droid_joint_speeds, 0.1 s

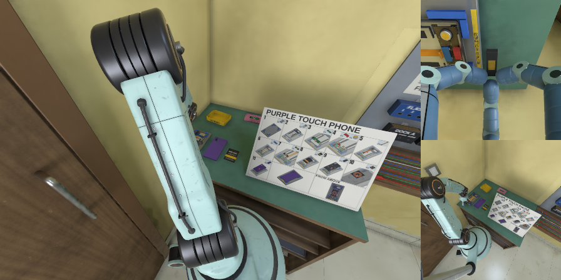R joints 87 17 124 40 36 -146, 52 -422 36, 19 -12 -97, 87 47 11, 7, tips 0 -13 133, 12 8 133, -5 3 131. Torso joints 143. Base. Head -97 43. Camera -26 128 599, -9 -73 -68, -99 13 0

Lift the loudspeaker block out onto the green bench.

[-0.17, 0.01, 0.27, 0.30, -0.27, -0.19, 0.97, 0.000, 0.000, 0.000, 0.000, 0.000, 0.000, 0.000, 0.000, 0.000, 0.000, 0.000, 0.000, 0.00, 0.00, 0.00]
